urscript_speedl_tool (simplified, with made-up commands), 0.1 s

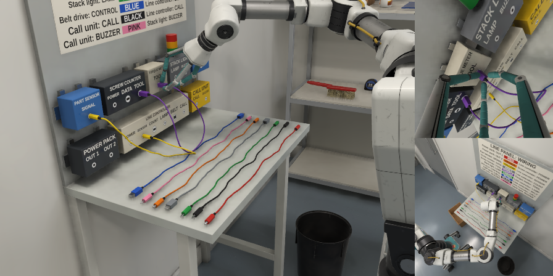R -146 380 1280, -64 68 35, 58 73 -37, 21, tips 0 -17 199, 15 9 200, -14 9 199. Base. Camera 584, -2 41 91, 100 4 0

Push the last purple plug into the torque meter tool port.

speedl(in_tool([0.005, 0.005, -0.028, 0.00, 0.00, 0.00]), a=5)
rq_move(255)
set_thumb([0.000, 0.038, -0.010])
set_index([-0.048, -0.028, -0.018])
set_middle([0.045, -0.024, -0.019])
set_base([0.000, 0.000, 0.00])
